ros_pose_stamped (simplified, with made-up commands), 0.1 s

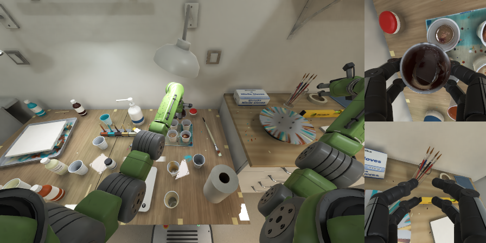R 626 -703 422, 79 -36 -50, -10 -88 47, 22, tips 18 -19 146, 18 19 146, -18 19 146, -18 -19 146. L 721 17 151, 30 -7 -95, -93 20 -31, 46, tips 18 31 146, 18 -31 147, -18 -28 146, -18 28 147. Base. Head 0 48. Camera 114 -3 747, 67 0 -75, 0 -100 0
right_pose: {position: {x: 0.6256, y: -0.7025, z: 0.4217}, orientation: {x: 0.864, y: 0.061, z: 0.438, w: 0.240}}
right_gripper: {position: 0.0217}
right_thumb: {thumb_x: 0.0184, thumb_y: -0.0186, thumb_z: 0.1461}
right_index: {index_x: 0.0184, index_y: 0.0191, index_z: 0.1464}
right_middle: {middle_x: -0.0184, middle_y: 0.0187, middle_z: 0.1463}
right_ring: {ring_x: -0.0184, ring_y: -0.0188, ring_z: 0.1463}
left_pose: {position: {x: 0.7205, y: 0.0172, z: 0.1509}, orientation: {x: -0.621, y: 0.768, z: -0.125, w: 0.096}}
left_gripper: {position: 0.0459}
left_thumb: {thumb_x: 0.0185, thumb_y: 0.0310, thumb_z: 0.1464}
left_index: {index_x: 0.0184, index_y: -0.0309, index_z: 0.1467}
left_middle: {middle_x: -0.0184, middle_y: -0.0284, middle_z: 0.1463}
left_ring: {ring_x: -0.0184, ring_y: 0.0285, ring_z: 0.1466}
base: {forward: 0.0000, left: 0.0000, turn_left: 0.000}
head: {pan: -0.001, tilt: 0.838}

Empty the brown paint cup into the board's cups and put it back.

right_pose: {position: {x: 0.6257, y: -0.7028, z: 0.4215}, orientation: {x: 0.864, y: 0.061, z: 0.438, w: 0.240}}
right_gripper: {position: 0.0215}
right_thumb: {thumb_x: 0.0184, thumb_y: -0.0184, thumb_z: 0.1460}
right_index: {index_x: 0.0184, index_y: 0.0186, index_z: 0.1461}
right_middle: {middle_x: -0.0184, middle_y: 0.0191, middle_z: 0.1463}
right_ring: {ring_x: -0.0184, ring_y: -0.0189, ring_z: 0.1463}
left_pose: {position: {x: 0.7210, y: 0.0349, z: 0.1534}, orientation: {x: -0.618, y: 0.770, z: -0.125, w: 0.096}}
left_gripper: {position: 0.0309}
left_thumb: {thumb_x: 0.0184, thumb_y: 0.0258, thumb_z: 0.1459}
left_index: {index_x: 0.0184, index_y: -0.0224, index_z: 0.1452}
left_middle: {middle_x: -0.0184, middle_y: -0.0234, middle_z: 0.1458}
left_ring: {ring_x: -0.0184, ring_y: 0.0230, ring_z: 0.1456}
